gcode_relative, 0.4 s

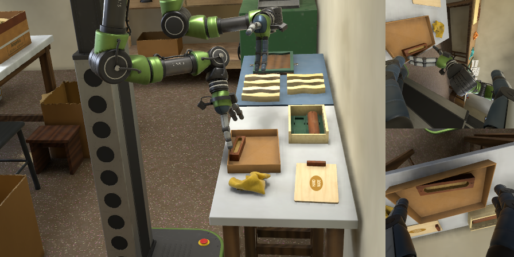R 326 -132 76, 28 10 -96, 9 99 13, 126, tips 0 -85 140, 12 84 141, -12 84 141. L 391 -6 300, -19 -85 -50, -17 -47 86, 126, tips 0 85 139, 12 -84 141, -12 -84 140. Base. Camera 477 -1714 826, -16 89 -42, 99 14 -7

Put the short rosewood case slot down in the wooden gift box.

T1 G91 G1 X6.3 Y-0.5 Z-25.5 A-4.1 B11.9 C-0.3 S126.1
T2 G91 G1 X0.3 Y0.7 Z-0.1
